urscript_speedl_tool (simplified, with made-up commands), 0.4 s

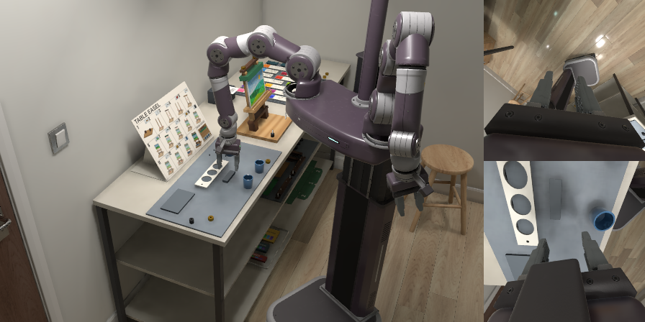R -54 1204 1756, -1 100 1, 99 1 -17, 60. L 457 888 1098, 26 96 7, -96 27 -11, 40. Base. Camera 2112, 0 56 83, 100 0 0

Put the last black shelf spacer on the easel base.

right: speedl(in_tool([-0.131, -0.049, 0.008, -0.02, 0.00, -0.42]), a=5)
right: rq_move(93)
left: speedl(in_tool([-0.001, -0.001, 0.000, 0.00, 0.00, 0.00]), a=5)
left: rq_move(146)
set_base([0.000, 0.000, 0.000])
